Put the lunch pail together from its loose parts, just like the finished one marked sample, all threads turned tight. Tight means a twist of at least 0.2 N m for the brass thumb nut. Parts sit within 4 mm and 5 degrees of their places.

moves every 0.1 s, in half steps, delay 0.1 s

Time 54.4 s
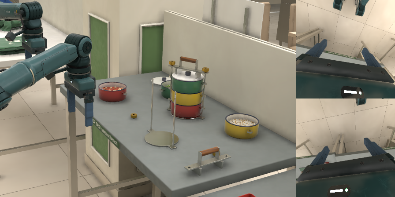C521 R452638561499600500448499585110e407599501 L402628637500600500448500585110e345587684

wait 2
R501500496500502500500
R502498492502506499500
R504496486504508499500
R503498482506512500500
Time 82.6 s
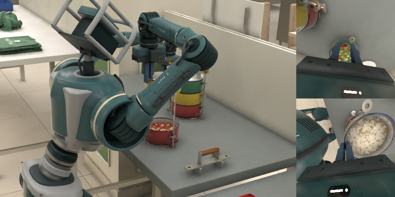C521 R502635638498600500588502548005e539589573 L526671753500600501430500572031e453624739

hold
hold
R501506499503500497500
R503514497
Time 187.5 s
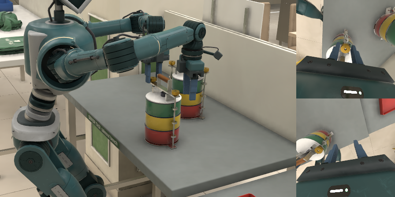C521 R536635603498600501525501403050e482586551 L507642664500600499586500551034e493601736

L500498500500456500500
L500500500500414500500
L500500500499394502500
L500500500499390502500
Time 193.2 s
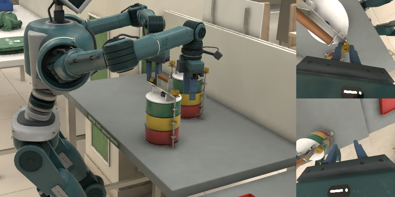C521 R536635603498600501525501403050e482586551 L507642664500600500418500557024e492593736

L501500498498610499500
L500500500498610499500
L500500500496610498500
L500500500496610498500
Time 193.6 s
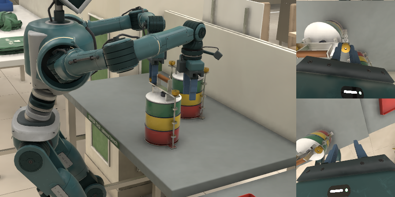C521 R536635603498600501525501403050e482586551 L507642664500600500485500599024e493597736

L500500500498612499500
L500500500499612497500
L500502500499610497500
L500502500498602499500
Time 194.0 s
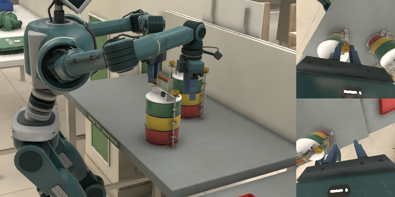C521 R536635603498600501525501403050e482586551 L507642663500600500561500579024e493600736

L500500500498566499500
L500500500498526499500
hold
hold
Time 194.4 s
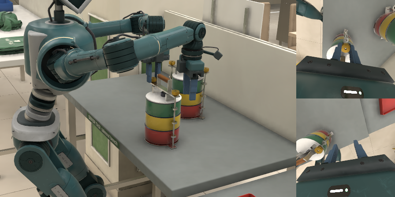C521 R536635603498600501525501403050e482586551 L507642663500600500587500549024e494602736

L500500500500500500510
hold
hold
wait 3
L500500500500492500500
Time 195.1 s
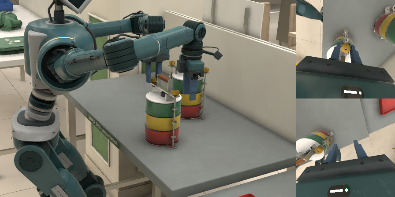C521 R536635603498600501525501403050e482586551 L507642663500600500587500549034e494602736

L500500500500456500500e498490506
L500500500499416502500
L500500500499396502500
L500502500499392502500
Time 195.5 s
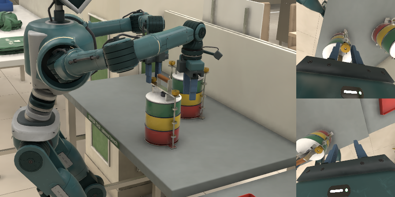C521 R536635603498600501525501403050e482586551 L507642663500600499568500574034e493600736

L500500500500392500500
L500500500500392500500
L500500500499392502500
L500500500499390502500e495478502
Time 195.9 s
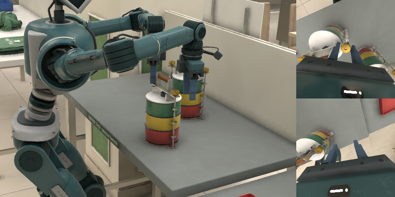C521 R536635603498600501525501403050e482586551 L507642663501600499496501600034e493598736

L500500500499390502500
L500498500499392502500
L500500500499392502500
L500500500502392501500
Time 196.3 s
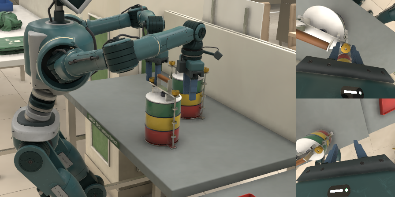C521 R535635603498600501525501403050e482586551 L507642663500600499426501567034e492594737

L500500500502392501500
L500500500499392502500
L500500500499392502500
L500500500500392500500
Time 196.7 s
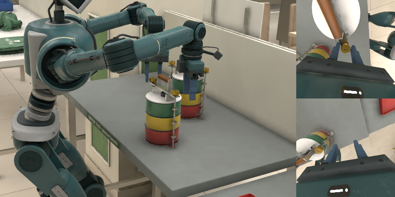C521 R536635603498600501525501403050e482586551 L507642663500600499400500494034e491591737

L500498500500392500500
L500500500499392502500e491474500
L500500500499390502500
L500500500500390500500
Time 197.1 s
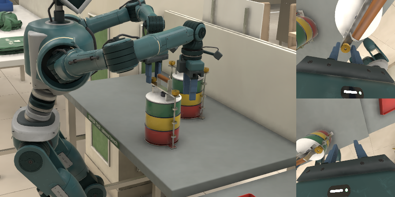C521 R536635603498600501525501403050e482586551 L507642663500600499434499425034e490586737

L500500500500392500500
L500500500499392502500
L500500500501392503500
L500500500499400502500
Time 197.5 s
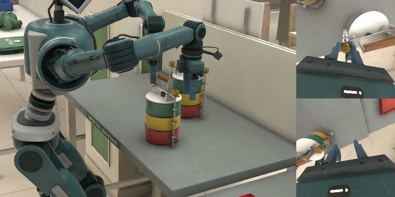C521 R536635603498600501525501403050e482586551 L507642663500600499508499400034e488582736

L500500500500436500500
L500500500500476500500
L500500500
L500500500500500500466
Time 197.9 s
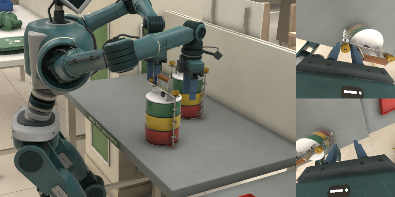C521 R535635603498600501525501403050e482586551 L507642663501600499553499415034e487578735

hold
hold
hold
hold
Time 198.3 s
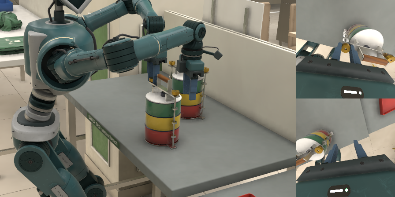C521 R535635603498600501525501403050e482586551 L507642664501600499553499415025e487578735

hold
L500500500500544500500
L500500500500588500500
L500500500501608498500
L500500500501608498500
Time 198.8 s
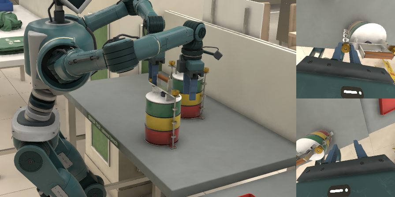C521 R536635603498600501525501403050e482586551 L507642664500600499525499403024e488581736

L500500500501608498500e507518503
L500500500499608497500
L500500500499608497500
L500500500499610497500
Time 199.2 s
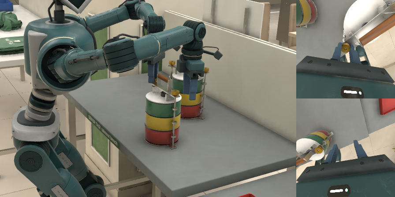C521 R536635603498600501525501403050e482586551 L507642664500600499449500414024e490585737

L500500500499610497500
L500500500499608497500
L500500500501608498500
L500500500501610498500
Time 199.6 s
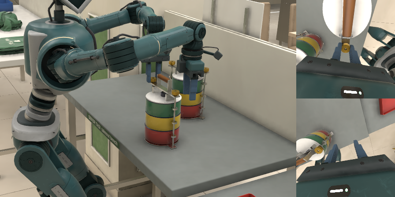C521 R536635603498600501525501403050e482586551 L507642664500600499403500476024e491590737

L500500500499610497500
L500500500499608497500
L500500500499608497500
L500500500499610497500
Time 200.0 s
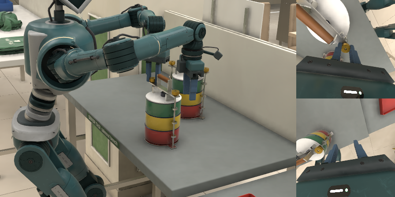C521 R536635603498600501525501403050e482586551 L507642664500600499415500553024e492594737

L500500500499610497500e502510501
L500500500499610497500
L500500500499610497500
L500500500499602497500
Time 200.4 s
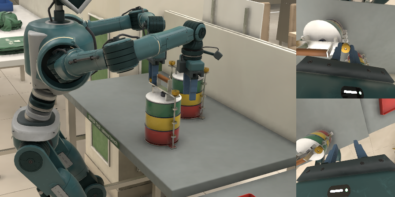C521 R536635603498600501525501403050e482586551 L507642664500600500478500597024e493597736

L500500500498566499500
hold
hold
L500500500498504499500
